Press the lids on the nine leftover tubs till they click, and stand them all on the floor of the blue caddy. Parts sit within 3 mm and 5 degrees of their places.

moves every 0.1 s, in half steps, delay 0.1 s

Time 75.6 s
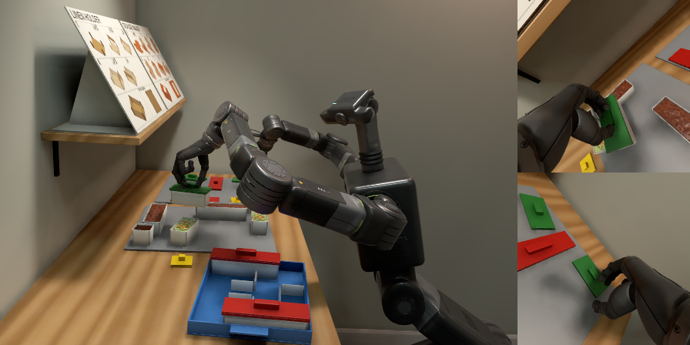C515 R505614685500600500462500592036t514521625i524572626m506573626r490540566l478539560e582586698 L460591554498600502599502487023t516473624i524432626m506439624r490457556l478459551e509568480

L549494398499490497500e542510415
L549496398501490498500e548510417
Re500496500 L550498396500492500500e556514417
L547498397500492500500e558520421
R501496498502500501500 L550496396500492500500e565518425
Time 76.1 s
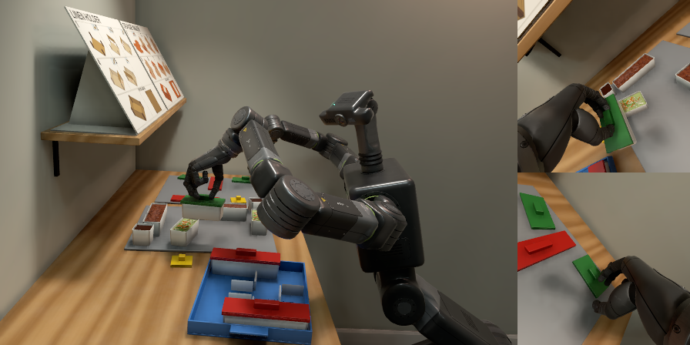C515 R505614685500600500462500592036t514521625i524572626m506573626r490540566l478539560e582587698 L472591528498600501600502495023t516473624i524432626m506439624r490457556l478459551e521571457

L550498396501490498500
L549496398500490500500
L548498400500492500500
L547498400500492500500
L546508401500492500500t503482495i497517495m500500501
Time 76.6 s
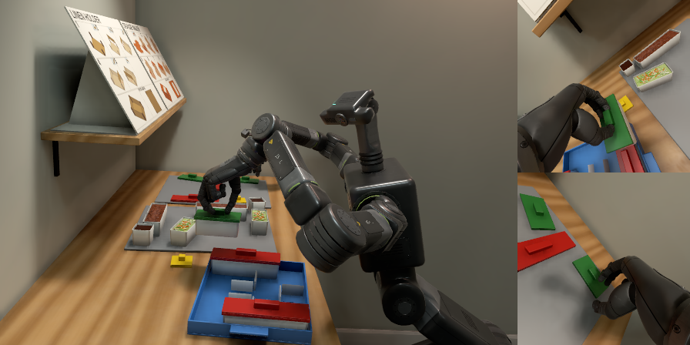C515 R504614685500600500462500592036t514521625i524572626m506573626r490540566l478539560e582586698 L484591502497600502600503503023t517473624i524432626m506439624r490457556l478459551e539578439

L544520409500492500500
L533532433498494499500
L521534456498496499500
L510522480
hold
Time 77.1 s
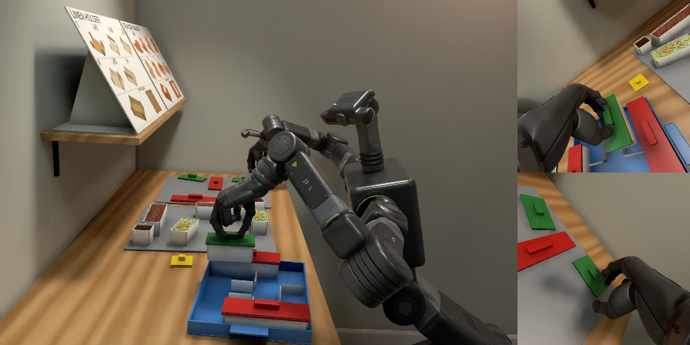C515 R505614685500600500462500592036t514521625i524572626m506573626r490540566l478539560e582586698 L493598484497600502600503509023t516473624i524432626m506439625r490457556l478459551e557588429

L502498501
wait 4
L502498501
hold
hold
hold
L507514500499508502500
L512532500496514502500
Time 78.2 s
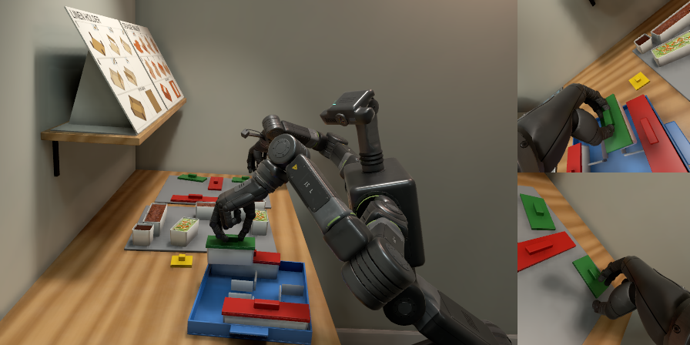C515 R504614685500600500462500592036t514521625i524572626m506573626r490540566l478539560e582586698 L493598484497600502600503509023t516473624i524432626m506439625r490457556l478459551e559588428

L510546499496512502500
L504550500
L503542499
L503530499
L503518499
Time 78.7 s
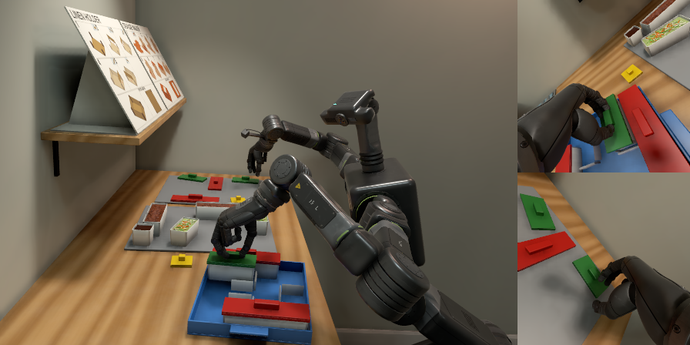C515 R505614685500600500462500592036t514521625i524572626m506573626r490540566l478539560e582586698 L494609484496600500600504501023t516473624i524432626m506439625r490457556l478459551e565592426

L500512500
hold
hold
hold
hold
Lt501491498i498509498
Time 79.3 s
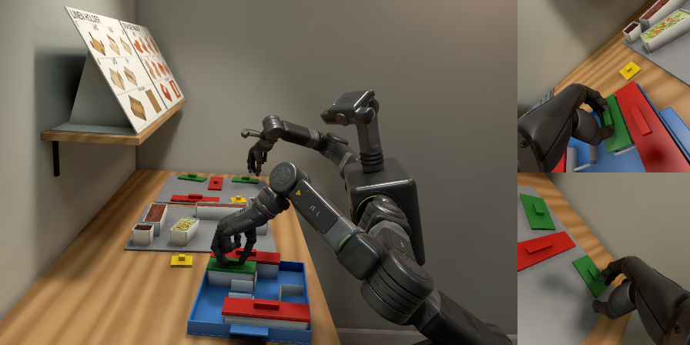C515 R505614685500600500462500592036t514521625i524572626m506573626r490540566l478539560e582586698 L494612484496600500600504502024t516474624i524431626m506439625r490457556l478459551e567593426

L503496499t500501500i500501500
Li500499500m500499500
L502494501t500502500i500499500m500498500
L502482501501500498500t500502500i500498500m500497500
L500470500500500496500t500502500i500497500m500496500
L501464498500500496500t500508500i500493499m500487500r500502504l500500502
L502468501500500496500t500510500i500492499m500485500r500501504l500501503
R503498499 L503478499t499507500r500502507l501502506
